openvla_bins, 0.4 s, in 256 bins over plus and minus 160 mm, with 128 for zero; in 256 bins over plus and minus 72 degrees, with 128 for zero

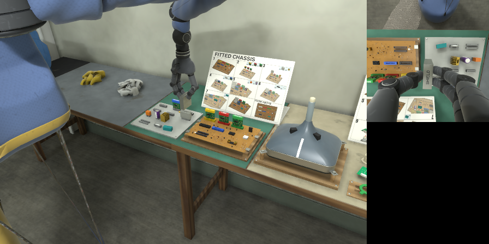R 8 -126 1303, 5 85 52, -81 -27 52, 16, tips 0 -20 176, 15 18 178, -15 19 178. Base. Camera 1520, -6 -85 -53

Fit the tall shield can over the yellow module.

163 125 125 124 76 97 1 128 128 128 128 128 128 128 128 128 128 128 128
